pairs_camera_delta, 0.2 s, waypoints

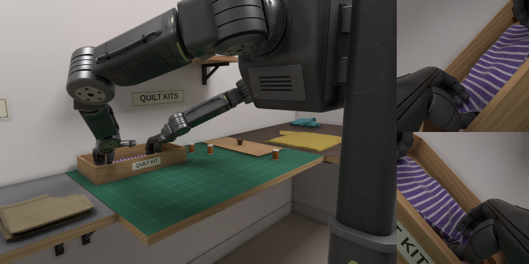R -186 101 1094, -19 92 34, -78 -35 52, 22, tips 13 22 104, 18 57 105, 3 57 105, -10 57 102, -23 59 91. L -327 126 974, -10 91 41, 46 41 -79, 22, tips 13 -22 104, 18 -56 105, 3 -57 105, -10 -57 102, -24 -59 92. Base. Camera 336, -2 -98 -19

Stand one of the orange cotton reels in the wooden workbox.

R: position x=-1 y=-22 z=-4 rotation rx=-0.4 ry=+0.1 rz=-0.4 grip=+1 thumb thumb_x=+0 thumb_y=+0 thumb_z=+0 index index_x=+0 index_y=+0 index_z=+0 middle middle_x=+0 middle_y=+0 middle_z=+0 ring ring_x=+0 ring_y=+0 ring_z=+0 little little_x=+0 little_y=+0 little_z=+0 | L: position x=-1 y=-22 z=-3 grip=+1 thumb thumb_x=+0 thumb_y=+1 thumb_z=+0 index index_x=+0 index_y=+0 index_z=+0 middle middle_x=+0 middle_y=+0 middle_z=+0 ring ring_x=+0 ring_y=+1 ring_z=+0 little little_x=+0 little_y=+0 little_z=+0 | base forward=+0 left=+0 turn_left=+0.0
